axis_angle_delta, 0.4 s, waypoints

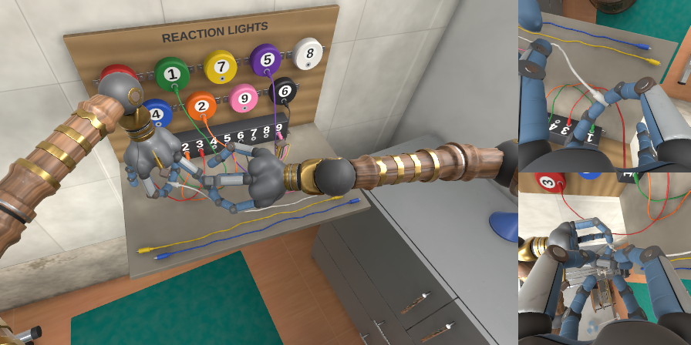R 642 103 231, 52 79 -34, -72 18 -67, 52, tips 0 -35 179, 36 0 179, 0 36 179, -36 0 178. L 709 207 161, -11 -16 -98, -84 55 0, 7, tips 0 13 162, 117 0 176, 0 -14 162, -115 0 177. Base. Camera 169 184 821, 60 -24 -77, -33 -94 4

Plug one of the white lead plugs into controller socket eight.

right position: 3.8 5.9 -3.1; rotation: -0.26 0.87 0.42 0.1; gripper: 2.9; thumb: 0.0 1.1 0.0; index: -1.2 0.0 0.0; middle: 0.0 -1.2 0.0; ring: 1.1 0.0 0.0
left position: 0.1 0.1 -0.1; rotation: -0.80 0.55 0.26 0.1; gripper: 0.0; thumb: 0.0 -0.7 -0.5; index: 0.0 0.0 0.0; middle: 0.0 1.1 -0.7; ring: -0.1 0.0 0.0
base: 0.0 0.0 0.0
